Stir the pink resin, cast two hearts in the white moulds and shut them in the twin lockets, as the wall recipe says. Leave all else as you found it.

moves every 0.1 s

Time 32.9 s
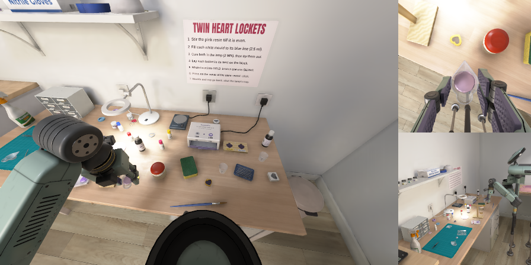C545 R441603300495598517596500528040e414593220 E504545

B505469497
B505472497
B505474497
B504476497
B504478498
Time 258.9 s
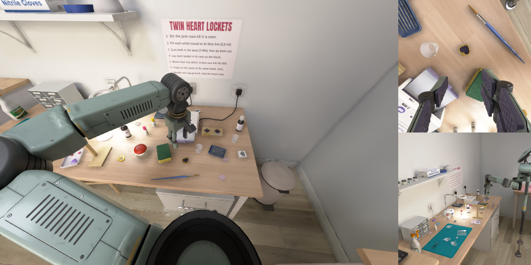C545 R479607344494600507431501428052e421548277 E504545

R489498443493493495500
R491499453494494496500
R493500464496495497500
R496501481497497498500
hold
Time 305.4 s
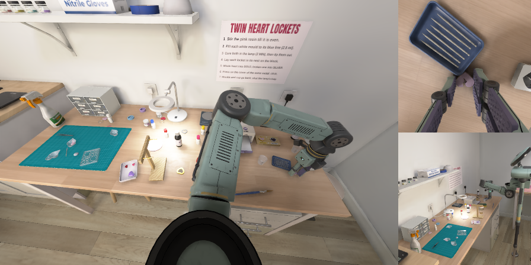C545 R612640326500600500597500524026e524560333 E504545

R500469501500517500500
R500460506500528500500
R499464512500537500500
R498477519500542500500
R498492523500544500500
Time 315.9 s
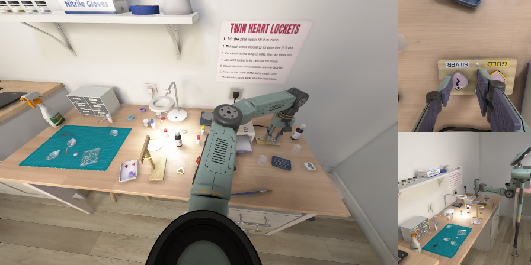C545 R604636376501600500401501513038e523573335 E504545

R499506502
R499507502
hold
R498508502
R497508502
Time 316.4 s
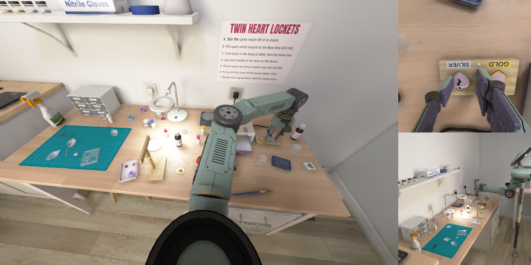C545 R605636376501600500401501513038e523574335 E504545

R496508502
R495508501
hold
hold
R497509500
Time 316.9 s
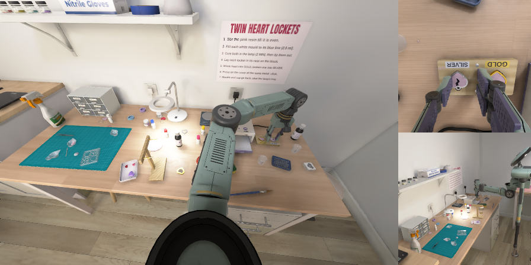C545 R604636376502600500401502513038e522574336 E504545

hold
hold
R499502501500500501500
R498502500499500502500
R497500500
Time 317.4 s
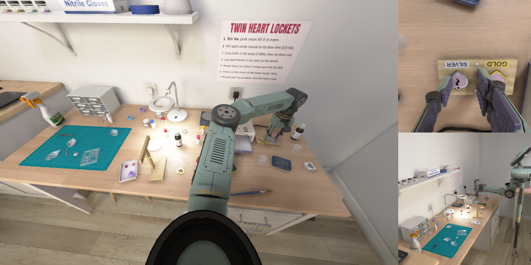C545 R604636376502600500401502513038e522573335 E504545

R497498500
hold
R500499500500500501500
hold
hold
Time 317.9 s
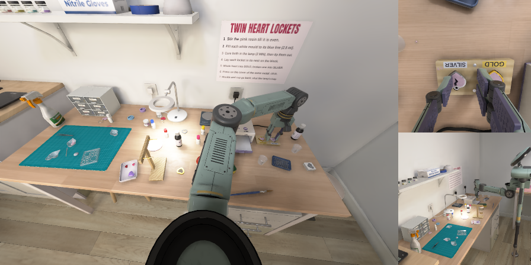C545 R603635376500600500401500513038e522573335 E504545

R502499500500490500500
R504499499500479500500
R505499498500470500500
R506498498500464500500
R506498498500464501500
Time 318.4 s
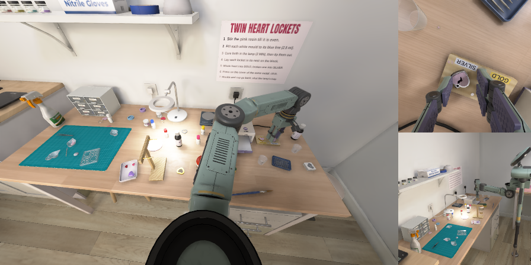C545 R605634375500600500406500467038e524572335 E504545

R505499498500469501500
R503503499500480500500
R501506500500490500500
R500506500
hold
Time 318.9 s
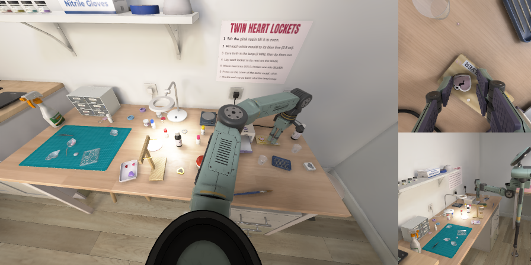C545 R607636375499600500417499444038e526573334 E504545

hold
hold
hold
R499500499
R498500499501501499500
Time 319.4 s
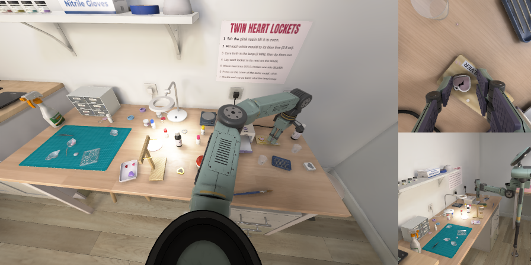C545 R606636374499600500417499444038e526573334 E504545

R498500499
R498500499500500500500
R499500499
R498500498
hold
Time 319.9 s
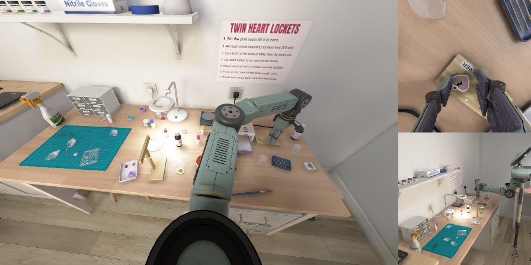C545 R606636374500600501417501444039e524572335 E504545

R500500500
hold
hold
hold
hold
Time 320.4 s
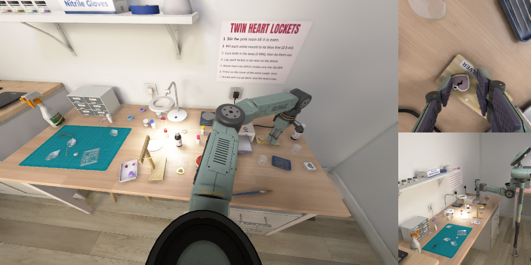C545 R606636374500600500417500444038e524573335 E504545

hold
R501501501
R502500501
hold
hold
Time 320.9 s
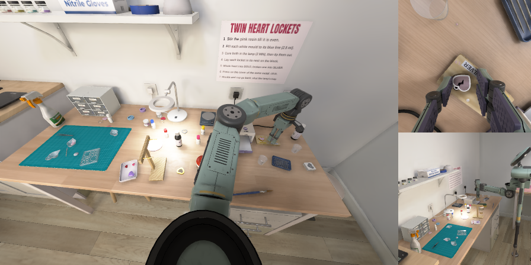C545 R606636374500600500417500444038e525573334 E504545

hold
R495487499500499500508
R487476496500498500500
R469478489500495500500
R451490482500492500500
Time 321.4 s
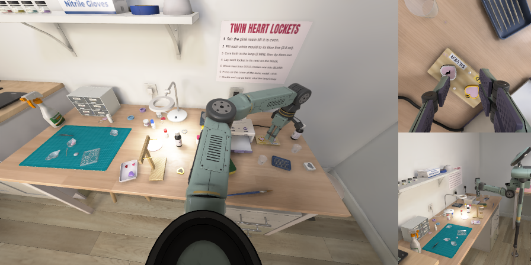C545 R597629371500600501420500440046e517568336 E504545

R441495480499490500500
R437495478499490500500
R440495478499491500500
R439495477499490500500
R439495478499490500500
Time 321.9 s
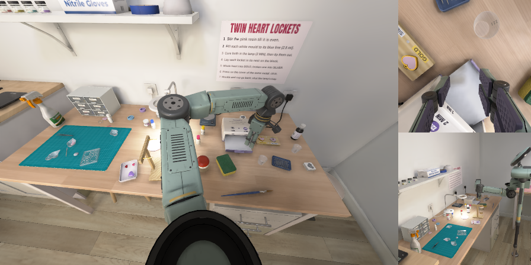C545 R565626360501600501432501427046e481564334 E504545

R439495478499490501500
R438495478499490501500
R439495478498490500500
R440496478498491500500
R440495479499491501500
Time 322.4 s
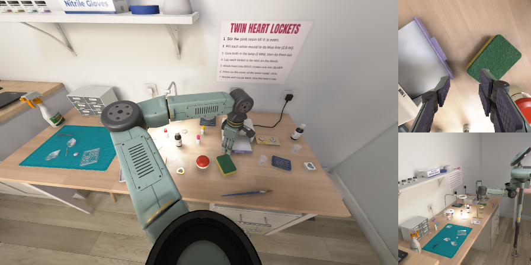C545 R537624350501600501444501417046e451560320 E504545

R438495478499490501500
R439495478499490500500
R439495478499490500500
R440495479499490501500
R438495478499490501500e464505440
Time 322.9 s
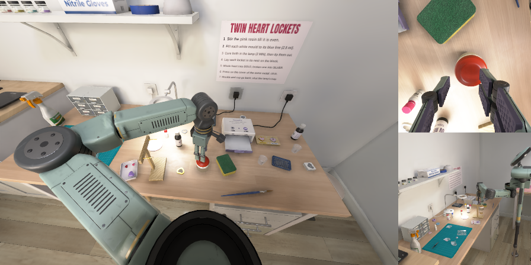C545 R501621338500600500461500408046e426559294 E504545

R439497478500490500500
R446510481500491500500
R454523484499492501500
R472532490499495501500
R489531496
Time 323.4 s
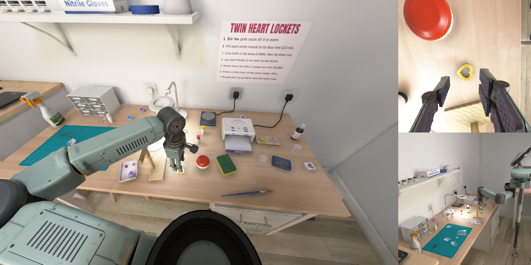C545 R479630330501600500474500404046e414566267 E504545

R499520500500499500500
hold
R500501500
R500500500
hold
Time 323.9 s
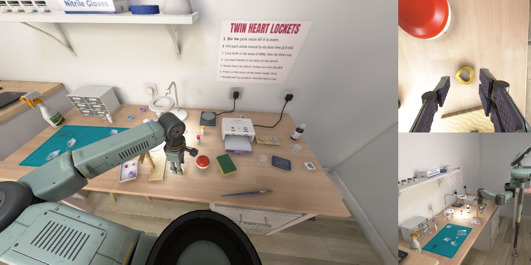C545 R479633330501600500474500403046e413569267 E504545

hold
R500508500500499501497
R500515501
R500518501500499500500
R500515500
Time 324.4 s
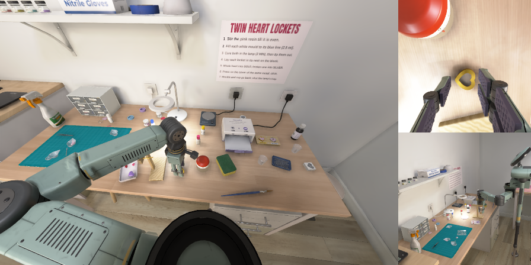C545 R479639330500600500476500403043e413571268 E504545

R500509500
hold
hold
R500500500
hold
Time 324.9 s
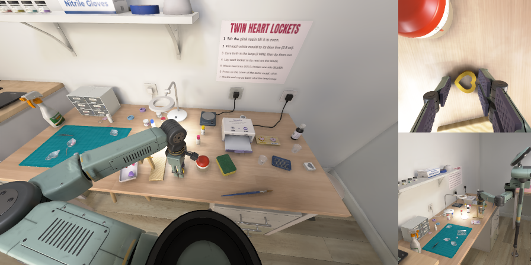C545 R479640330500600500476500403043e413572268 E504545

hold
R500500500500500500487
hold
hold
hold
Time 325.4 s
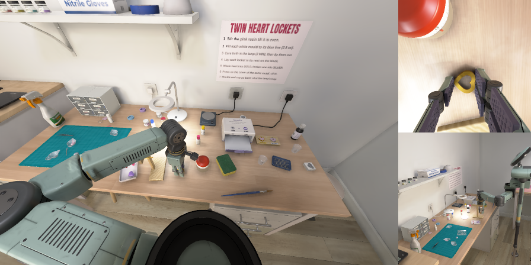C545 R479640330500600500476500403033e413572268 E504545

hold
R500500500500500500495
hold
hold
R500486500500495500500
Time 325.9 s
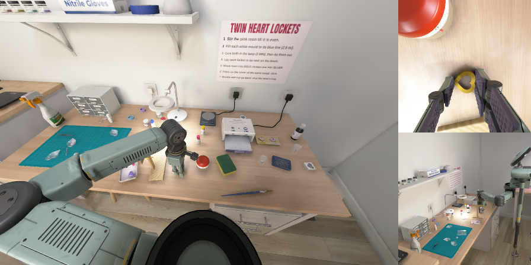C545 R479640330500600500476500403032e413572268 E504545

R501470500500489500500
R508456503500480500500
R516451506499472500500
R531459513499464500500
R544474518500460500500
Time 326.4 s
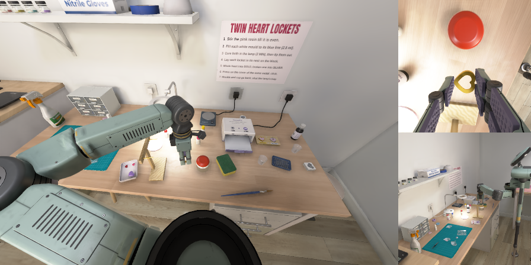C545 R488619334500600500524500403032e417559274 E504545

R553489521500458500500
R556496522500458499500
R557500523500458499500e536487553
R557500524501458500500e537499553
R556501523501458500500e540499548
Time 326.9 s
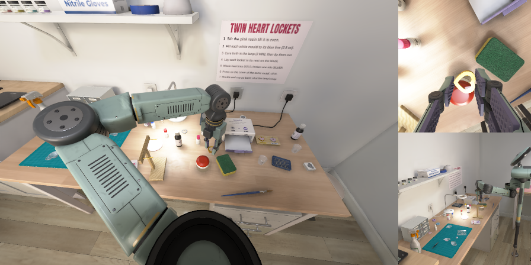C545 R518617345499600499584500446032e435549302 E504545

R556500523501458499500e544502545
R555500522501459499500e544507541
R555501522501459500500
R556501523501458500500
R558500523501458499500
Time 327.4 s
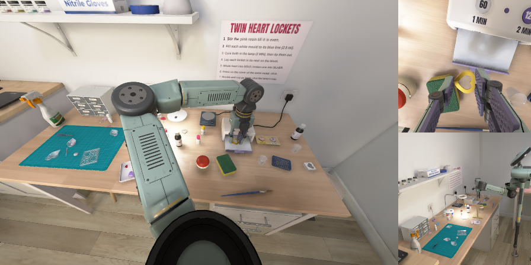C545 R547617357499600500598501519032e461549323 E504545

R557500523501458499500
R555501523501459500500
R557500524501458500500
R556500523501458499500
R556500523501458499500
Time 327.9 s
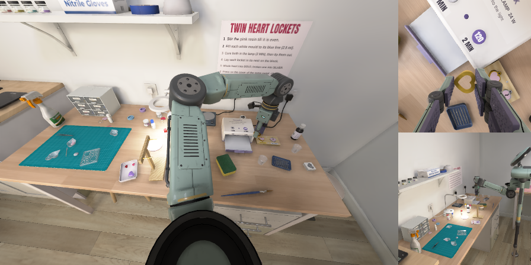C545 R577617368500600499558501581032e492548332 E504545

R554503523501459500500
R550513521501462500500
R542524518501467500500
R524531511501479499500
R508529505501490499500
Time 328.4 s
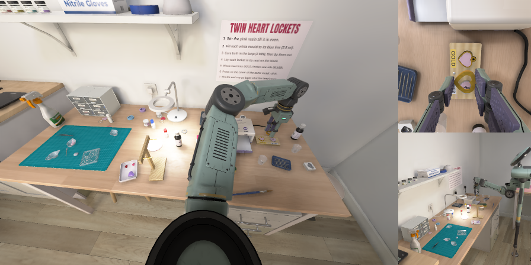C545 R598627376500600500508500600032e519555333 E504545

R500519502
hold
R499501500
R499500500
hold
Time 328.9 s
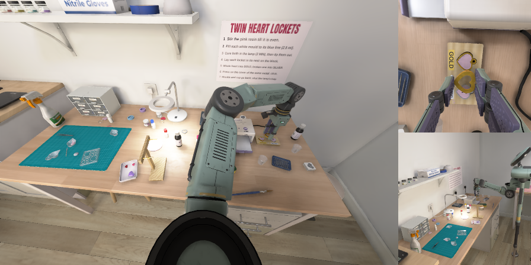C545 R598630377500600500507500600032e519558334 E504545

hold
hold
R491504499506500500500
R483509498511500499500
R482512497510500499500
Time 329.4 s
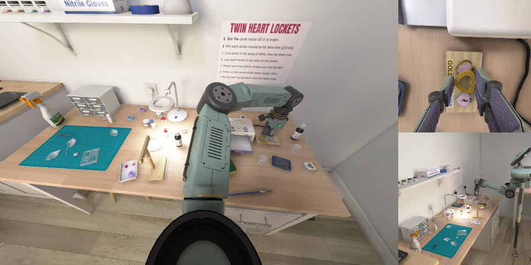C545 R593632376501599510507490599032e513555334 E504545

R489513498506500499500
R495511499
R499507500
hold
R500501501
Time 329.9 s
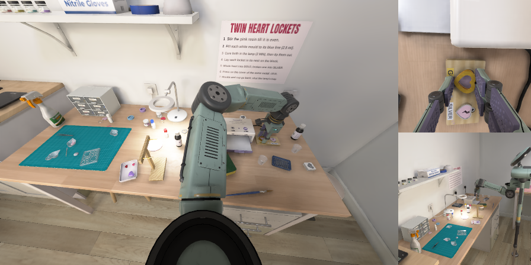C545 R591636376502599514506486599032e509554334 E504545

R500500502
R500500503
R500501502497500500500
R500501502495500501500
R501501501494500501500
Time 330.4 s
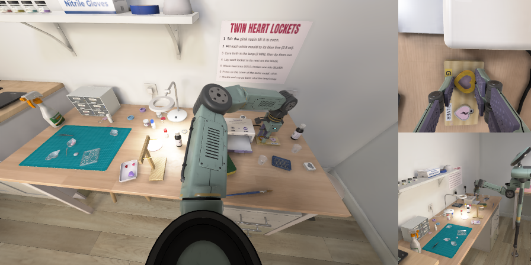C545 R591637377501600508507492599032e510556334 E504545

R501501501494501500500
R500501500494500500500
R500501500495500500500
hold
hold
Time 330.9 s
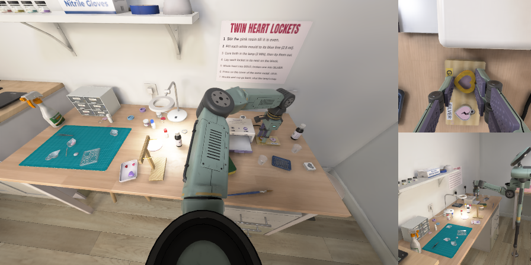C545 R591637377501600500507500600032e512559335 E504545

hold
R500500500500500500510
R500500500499500500507
hold
R500501500500500500500
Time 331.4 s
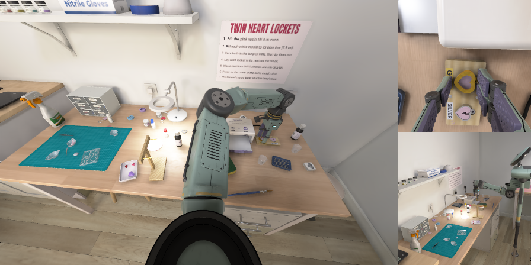C545 R591637377501600500507500600039e512559335 E504545

hold
hold
hold
R500496501
R500492502500500501500
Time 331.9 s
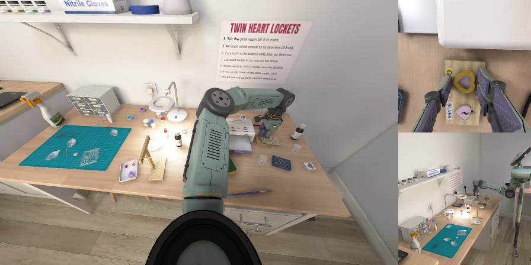C545 R591636377500600500507500600039e512559335 E504545

hold
R500498500
hold
hold
R500500500500500500478
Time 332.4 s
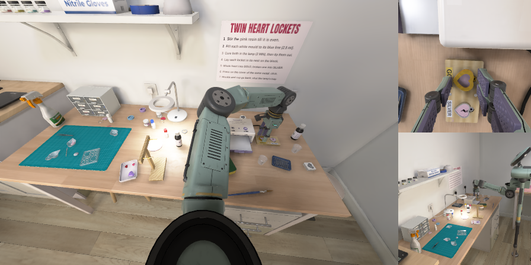C545 R591635377500600500507500600039e513559335 E504545

hold
hold
hold
hold
hold
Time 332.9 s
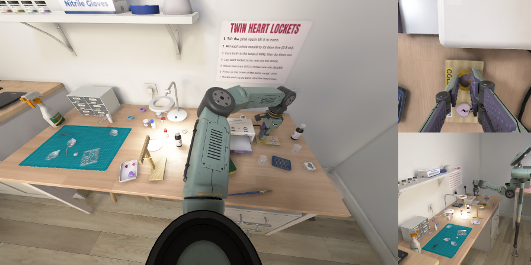C545 R591635377500600500507500600017e513559335 E504545

hold
R500502500
R500505500
R500507500
R500508500
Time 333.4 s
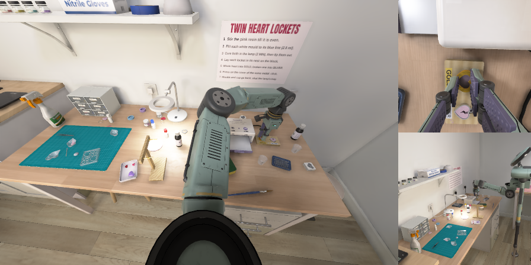C545 R591636378500600500507500600017e513559335 E504545

R500511500
R500515500
R501516500
R501518500
R501519500
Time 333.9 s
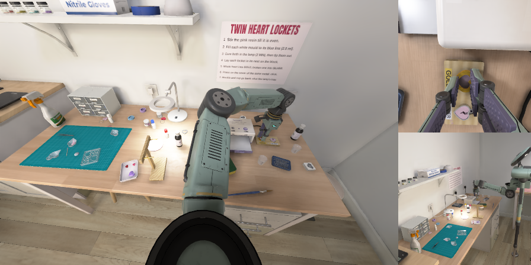C545 R592636378500600501507499600018e514560336 E504545

hold
hold
R500511500
R501504500
R501497500
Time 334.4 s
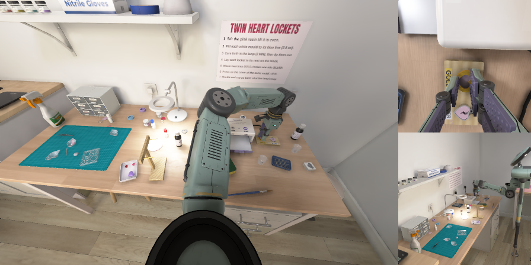C545 R591636378499600500507500600017e513559335 E504545

R501491499
R500491499
hold
R500500501
hold
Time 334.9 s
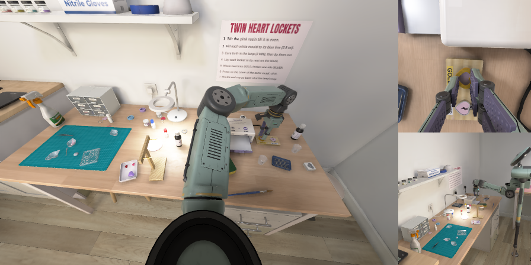C545 R591634377500600500507500600017e513558335 E504545

R500497500500500500526
R499484499
R495469498500504500500
R480461492500516500500
R466463486500528500500
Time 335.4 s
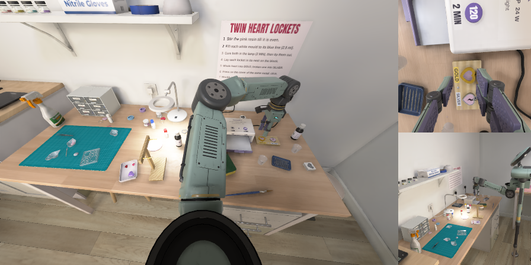C545 R586621375500600500522500598041e509552333 E504545

R463472486500529500500e456484495
R470481488499524500500e464498498
R484491493499514500500e480506501
hold
hold
